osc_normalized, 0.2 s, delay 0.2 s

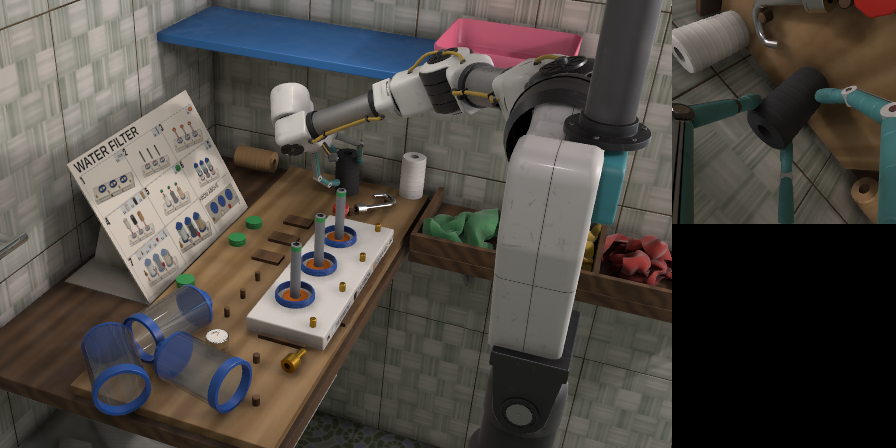R 530 -774 880, -19 -69 -70, 93 12 -36, 64, tips 0 -34 201, 39 22 199, -30 21 201. Base. Camera -25 849 1702, 29 -82 -50, -93 -36 5

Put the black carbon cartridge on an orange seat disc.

[0.004, 0.246, 0.136, 0.003, -0.002, -0.080, 0.43, 0.000, 0.000, 0.000, 0.000, 0.000, 0.000, 0.000, 0.000, 0.000, 0.000, 0.000, 0.000]
